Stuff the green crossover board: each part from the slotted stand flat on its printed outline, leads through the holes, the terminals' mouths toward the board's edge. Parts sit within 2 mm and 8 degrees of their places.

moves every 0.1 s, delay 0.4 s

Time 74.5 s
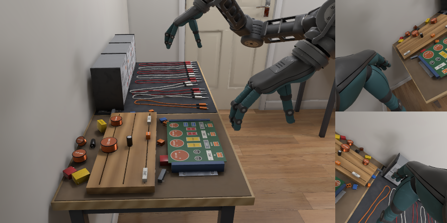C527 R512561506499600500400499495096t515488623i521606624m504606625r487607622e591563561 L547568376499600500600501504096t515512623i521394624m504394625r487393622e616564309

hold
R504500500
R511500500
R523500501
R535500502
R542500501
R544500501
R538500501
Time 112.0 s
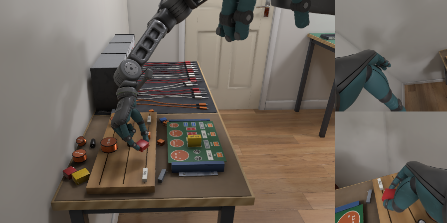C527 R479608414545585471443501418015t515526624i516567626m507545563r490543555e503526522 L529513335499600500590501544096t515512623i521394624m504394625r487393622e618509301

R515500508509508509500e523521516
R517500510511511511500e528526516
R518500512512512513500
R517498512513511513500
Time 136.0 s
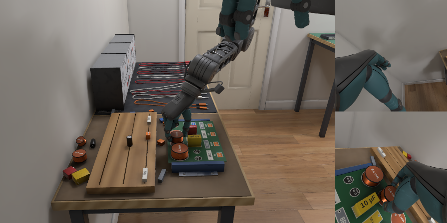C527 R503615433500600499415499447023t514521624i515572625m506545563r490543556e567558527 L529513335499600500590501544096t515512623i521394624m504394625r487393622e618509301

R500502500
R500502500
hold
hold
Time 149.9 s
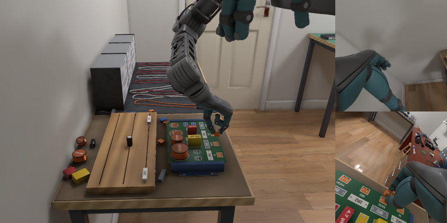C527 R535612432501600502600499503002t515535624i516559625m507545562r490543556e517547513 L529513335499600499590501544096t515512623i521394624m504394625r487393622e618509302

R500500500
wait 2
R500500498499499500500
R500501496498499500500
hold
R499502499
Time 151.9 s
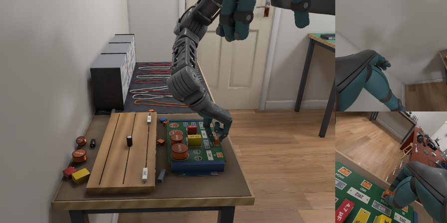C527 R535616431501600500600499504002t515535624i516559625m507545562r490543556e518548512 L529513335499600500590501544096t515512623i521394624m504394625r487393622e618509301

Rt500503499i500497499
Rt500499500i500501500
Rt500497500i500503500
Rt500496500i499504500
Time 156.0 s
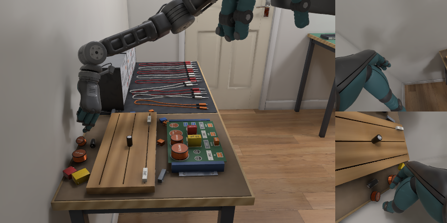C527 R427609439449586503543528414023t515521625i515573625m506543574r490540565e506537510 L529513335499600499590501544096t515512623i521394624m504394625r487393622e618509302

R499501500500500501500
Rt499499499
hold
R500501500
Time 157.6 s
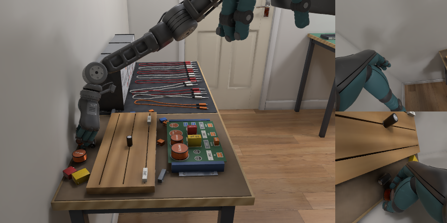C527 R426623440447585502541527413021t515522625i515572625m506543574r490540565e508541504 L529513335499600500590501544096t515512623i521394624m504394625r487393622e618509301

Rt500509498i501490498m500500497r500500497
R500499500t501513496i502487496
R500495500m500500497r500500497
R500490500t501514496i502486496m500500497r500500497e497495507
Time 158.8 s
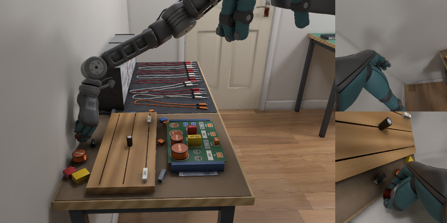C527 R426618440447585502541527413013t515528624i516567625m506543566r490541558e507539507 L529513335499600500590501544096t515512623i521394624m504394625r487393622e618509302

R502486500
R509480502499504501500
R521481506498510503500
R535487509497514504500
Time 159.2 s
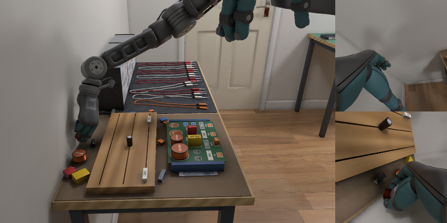C527 R426618440447585502541527413013t515528624i516567625m506544564r490542557e507539507 L529513335499600499590501544096t515512623i521394624m504394625r487393622e618509302

R543494510496516505500
R545498509495518506500
R546500508495519506500
R546500508495519506500
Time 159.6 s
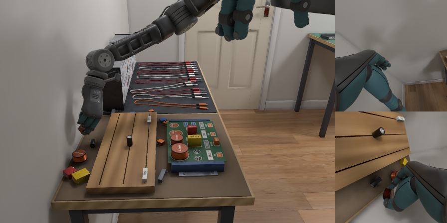C527 R433610442445583506530527408013t515528624i516567625m506544563r490542556e512538520 L529513335499600500590501544096t515512623i521394624m504394625r487393622e618509301

R545500508495518506500
R544500509495518506500e552521512
R544500509495519506500e558523506
R545499509495519506500
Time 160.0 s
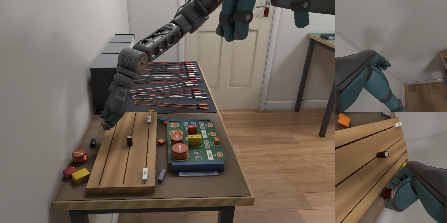C527 R451610447441579516503522403013t515528624i516567625m506544563r490542556e525541534 L529513335499600500590501544096t515512623i521394624m504394625r487393622e618509301

R544499509496519507500
R543499510496519507500
R544500509496519506500
R544499509496518506500
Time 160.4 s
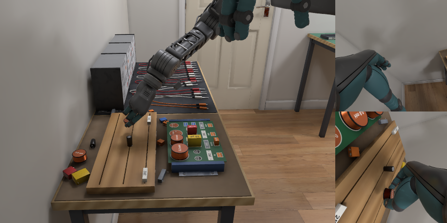C527 R469609451440576525477514404013t515528624i516567625m506544563r490542556e547549538 L529513335499600500590501544096t515512623i521394624m504394625r487393622e618509301

R543499509496518506500
R540500510497518506500t502514497i501487497m500501500r500501499
R537503508497516506500
R528508506498512505500
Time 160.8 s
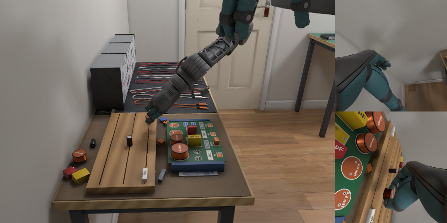C527 R487609456443573536451505413013t515528624i516567625m506544563r490542556e574554534 L529513335499600500590501544096t515512623i521394624m504394625r487393622e618509302

R516513503499507503500
R505513502
R500509500
hold
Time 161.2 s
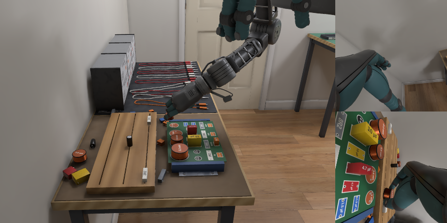C527 R501611460446571545433497426013t516528624i515568625m506545563r490543555e596552526 L529513335499600500590501544096t515512623i521394624m504394625r487393622e618509302

hold
R500500500
hold
hold
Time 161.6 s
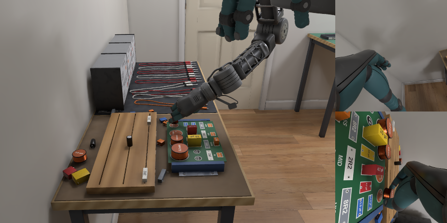C527 R503614461447571546431496427013t516528624i515568625m506545563r490543555e598552524 L529513335499600500590501544096t515512623i521394624m504394625r487393622e618509302

R500501501501500500500
R499502503503500499500
R499502503504501499500
R499502503t500513496i502485496e496502501
hold
R500502501501500500500
R500502500
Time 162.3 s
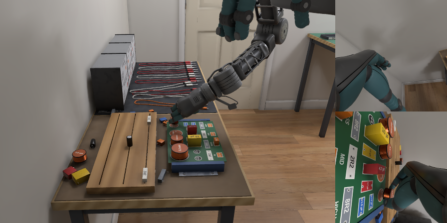C527 R503615462447570548431499427013t516528624i515568625m506545563r490543555e598553524 L529513335499600500590501544096t515512623i521394624m504394625r487393622e618509301

hold
R500502500
hold
R500502500
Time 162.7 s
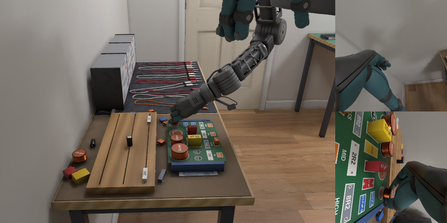C527 R503616462448569550431500428013t516528624i515567625m506545563r490543555e597553524 L529513335499600500590501544096t515512623i521394624m504394625r487393622e618509301

R500502500
hold
hold
R500500500
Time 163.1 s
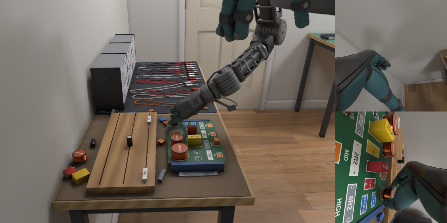C527 R503616462448569550431500428013t516528624i515567625m506545563r490543555e597553524 L529513335499600500590501544096t515512623i521394624m504394625r488393622e618509301

hold
hold
R500501500
R500503500
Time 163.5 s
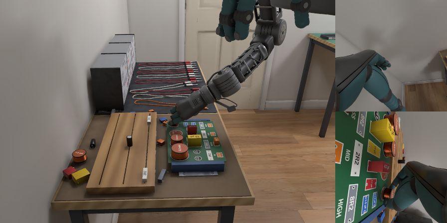C527 R503617462448569550431500428013t516528624i515567625m506545563r490543555e597553524 L529513335499600500590501544096t515512623i521394624m504394625r487393622e618509301

R500503500
R500503500t500510497i502489497
Rt500503499i501496499
Rt500499500i500501500
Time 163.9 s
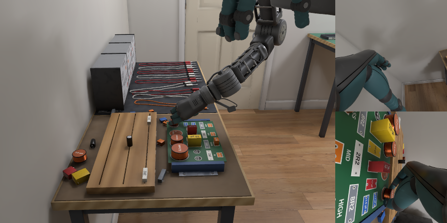C527 R503617462448569550431500428013t516528624i515567625m506545563r490543555e597553524 L529513335499600500590501544096t515512623i521394624m504394625r487393622e618509301

Rt500497500i500504500
Rt500496500i500504500
Rt500497500
Rt500498500i500501500m500499504r500499503
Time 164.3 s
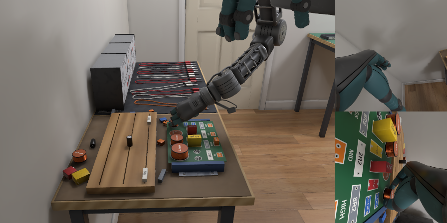C527 R503618462448569550431500428017t516526624i515569625m506545563r490543555e597554524 L529513335499600500590501544096t515512623i521394624m504394625r487393622e618509301

Rm500499506r500499505
Rt500499500m500500506r500499505
Rm500500506r500499505
Rm500499505r500499505
Rm500499504r500499504
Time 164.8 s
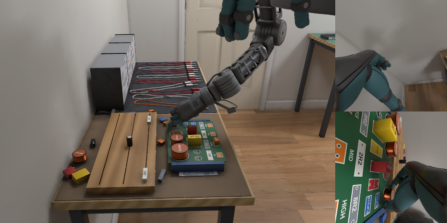C527 R503618462448569550431500428020t515523624i515572625m506544566r490542558e597554524 L529513335499600500590501544096t515512623i521394624m504394625r487393622e618509301

Rm500500502r500499503
hold
R500495500m500500501
R500486500
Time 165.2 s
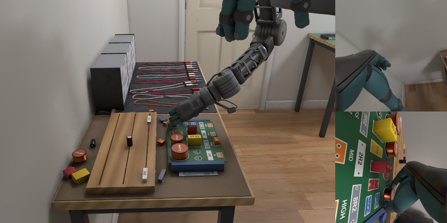C527 R503618462448569550431500428020t515522624i515572625m506543573r490541564e597554524 L529513335499600500590501544096t515512623i521394624m504394625r487393622e618509301

R495478498498502499500t500492500i500508500
R488475494495507498500e495505493
R479480489493511497500i500506500e482513488
R474489485491515496500e474518481
R471496485490516496500e468519479
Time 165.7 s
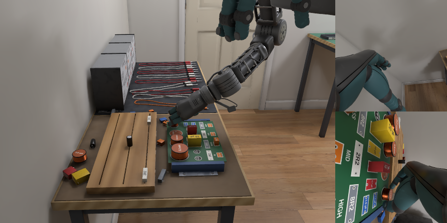C527 R503615462448569550431500428021t515522624i515572625m506543574r490540566e597553524 L529513335499600500590501544096t515512623i521394624m504394625r487393622e618509301

R471499485489517496500t500499500e463517481
R471499485489517496500e459515484
R471498486489517495500e460512482
R471498485489516495500e464510479
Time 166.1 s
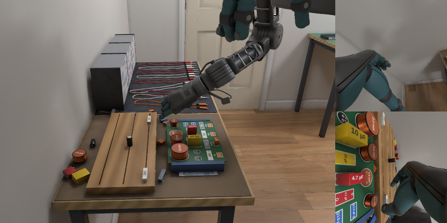C527 R495608458460577550420497440032t515515624i515579625m506543574r490540566e588559517 L529513335499600499590501544096t515512623i521394624m504394625r487393622e618509302

R471499485489516496500e464507480
R471499486489517497500e461505483
R471499487489517498500e459502486
R471499487489517498500e464500484
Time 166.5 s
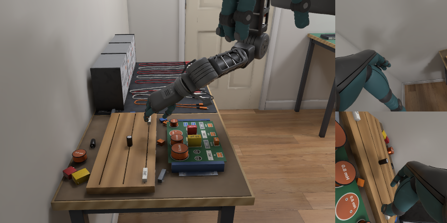C527 R484608451476586545408494461032t515514624i515579625m506543574r490540566e573564510 L529513335499600499590501544096t515512623i521394624m504394625r488393622e618509302

R471499486489517499500e468498482
R472499485489517500500e472498481
R472499486489516501500e472497483
R472499486488516501500e470495487
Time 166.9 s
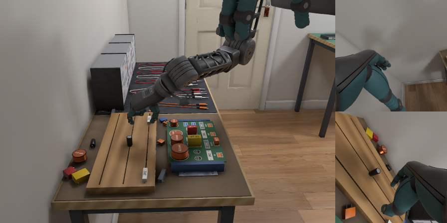C527 R473608445489593535401494485032t515514624i515579625m506543574r490540566e557566503 L529513335499600499590501544096t515512623i521394624m504394625r487393622e618509301

R472499487488517502500e470492488
R472500487489517503500e473492487
R473500486489516504500e474491487
R474500486489516504500e473490489
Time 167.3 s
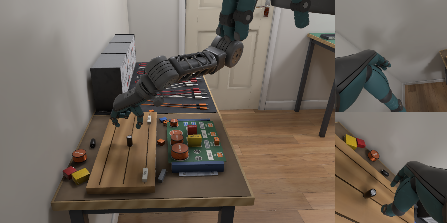C527 R462608438496598521401494509032t515514624i515579625m506543574r490540566e545564496 L529513335499600499590501544096t515512623i521394624m504394625r487393622e618509302

R473499487489517505500e476490487
R473499487489517505500e477489485
R474500485489516505500e476487486
R474500486489516505500e477486484
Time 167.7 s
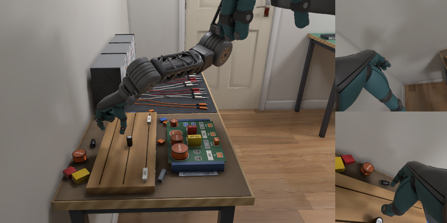C527 R451608432496600506406494533032t515514624i515579625m506543574r490540566e534560491 L529513335499600499590501544096t515512623i521394624m504394625r487393622e618509302

R474500488489517505500
R477504488490515504500
R481514489492512504500
R487520493495508503500
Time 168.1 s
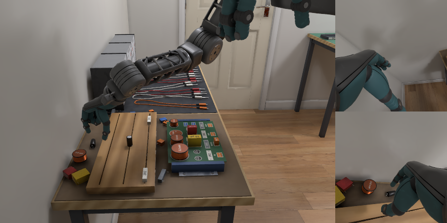C527 R440608425489599493416495554032t515514624i515579625m506543574r490540566e525555484 L529513335499600499590501544096t515512623i521394624m504394625r488393622e618509301

R494521497
R499514499499501500500
R500507501
hold
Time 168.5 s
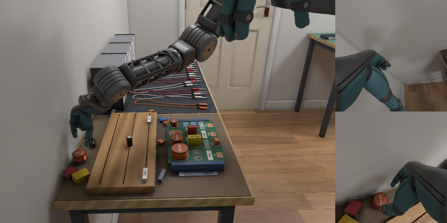C527 R431612420482597483429499570033t515514624i515579625m506543574r490540566e522552475 L529513335499600499590501544096t515512623i521394624m504394625r487393622e618509302

hold
hold
R501506498499500500500
R502512497498500500500
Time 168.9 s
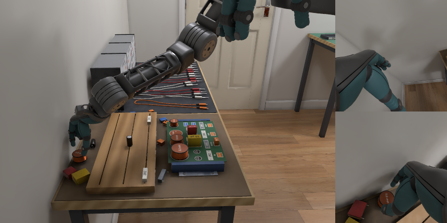C527 R430616420481597482430500572033t515514624i515579625m506543574r490540566e521551473 L529513335499600500590501544096t515512623i521394624m504394625r487393622e618509302

R502515497
R501513499
hold
hold
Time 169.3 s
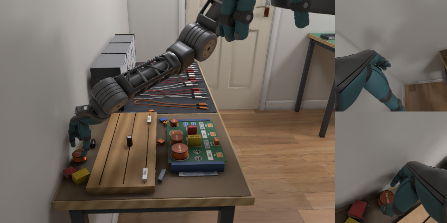C527 R430619419481596481430500571033t515514624i515579625m506543574r490540566e522551472 L529513335499600500590501544096t515512623i521394624m504394625r488393622e618509302

R500500500
Rt500505500i500495500
hold
Rt500505500i500495500
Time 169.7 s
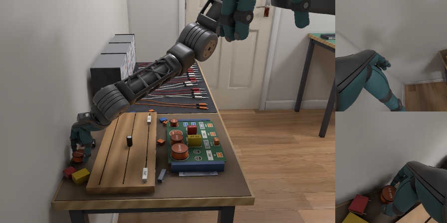C527 R431622419481596480430501571033t515514624i515579625m506543574r490540566e522551471 L529513335499600500590501544096t515512623i521394624m504394625r487393622e618509302

Rt500504500i500495500
Rt500504500
Rt500499500i500499500
Rt500504499i501494499m500500499
Rt500510498i501489498m500500497r500500497
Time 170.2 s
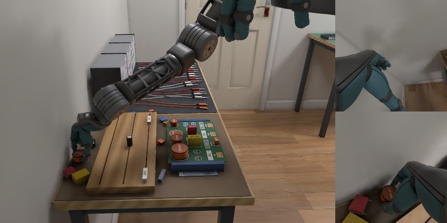C527 R431622419481596481430501571025t515519624i515575625m506543574r490540566e522551471 L529513335499600500590501544096t515512623i521394624m504394625r487393622e618509302

Rt501515497i502486497
Rm500500497r500500497
R499497500t501515498i501486497m500500497r500500497
R499492499i501486497m500500497
R500489500m500500497r500500497
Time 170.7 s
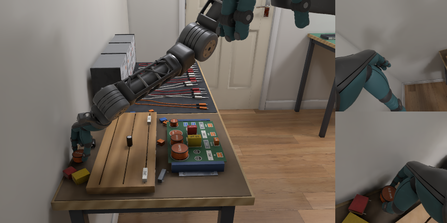C527 R431622419481596481430501571023t515520624i515572625m507543572r490540564e522551471 L529513335499600500590501544096t515512623i521394624m504394625r487393622e618509302

R500489500t501514497m500500497r500501497
R500492500
Rm500500497r500501497
hold
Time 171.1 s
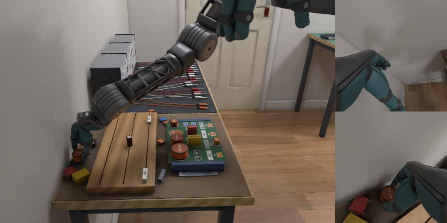C527 R431620419481596480430501571022t515521624i515572625m507543569r490540561e522551472 L529513335499600500590501544096t515512623i521394624m504394625r487393622e618509302

hold
R500490500m500501498r500501499
R501480500500499500500
R506472503500495500500e501505522
